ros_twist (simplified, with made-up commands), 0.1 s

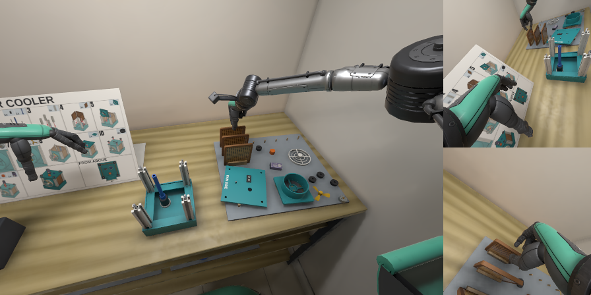R 639 -201 128, 0 0 -100, 100 -7 0, 9, tips 15 30 125, 15 63 125, 6 44 75, -10 40 66, -21 39 60. L 501 322 192, -13 -11 -98, -64 77 0, 96, tips 15 12 123, 21 -106 124, 4 -106 125, -13 -107 122, -28 -104 102. Base. Head -14 41. Camera 108 -20 550, 69 -18 -70, -23 -97 1

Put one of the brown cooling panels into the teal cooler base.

right_twist: {linear: {x: 0.001, y: 0.002, z: -0.038}, angular: {x: 0.00, y: 0.00, z: 0.00}}
right_gripper: {position: 0.009}
right_thumb: {thumb_x: 0.000, thumb_y: 0.000, thumb_z: 0.000}
right_index: {index_x: 0.000, index_y: 0.000, index_z: 0.000}
right_middle: {middle_x: 0.000, middle_y: 0.000, middle_z: 0.000}
right_ring: {ring_x: 0.000, ring_y: 0.000, ring_z: 0.000}
right_little: {little_x: 0.000, little_y: 0.000, little_z: 0.000}
left_twist: {linear: {x: 0.000, y: 0.000, z: 0.000}, angular: {x: 0.00, y: 0.00, z: 0.00}}
left_gripper: {position: 0.096}
left_thumb: {thumb_x: 0.000, thumb_y: 0.000, thumb_z: 0.000}
left_index: {index_x: 0.000, index_y: 0.000, index_z: 0.000}
left_middle: {middle_x: 0.000, middle_y: 0.000, middle_z: 0.000}
left_ring: {ring_x: 0.000, ring_y: 0.000, ring_z: 0.000}
left_little: {little_x: 0.000, little_y: 0.000, little_z: 0.000}
cmd_vel: {linear: {x: 0.000, y: 0.000}, angular: {z: 0.00}}
head: {pan: 0.00, tilt: 0.00}
